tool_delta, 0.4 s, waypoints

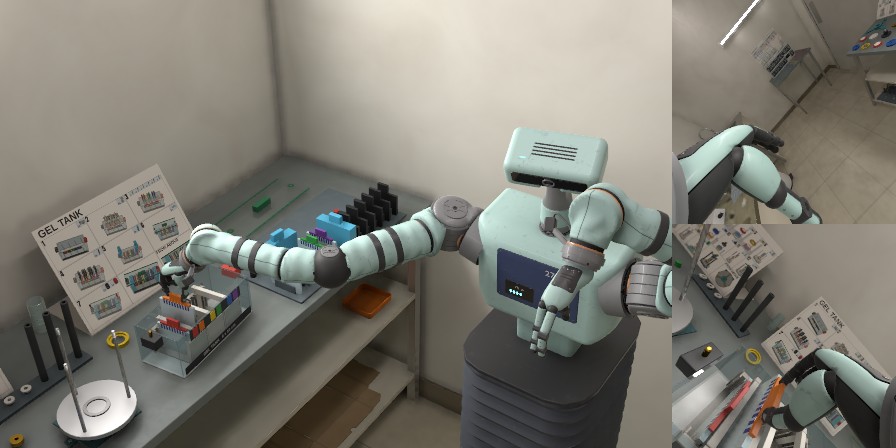R -434 1174 1554, -7 100 3, -88 -7 48, 20, tips 12 17 105, 12 60 105, 5 38 53. L 300 852 997, 0 100 0, 62 0 78, 81, tips 13 10 103, 18 -89 104, 3 -90 105. Base. Camera 2203, -2 54 84, 100 4 0

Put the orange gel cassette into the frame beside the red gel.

R500497540501500501485t501512498i502488497m500500500 L500500500 B500500500
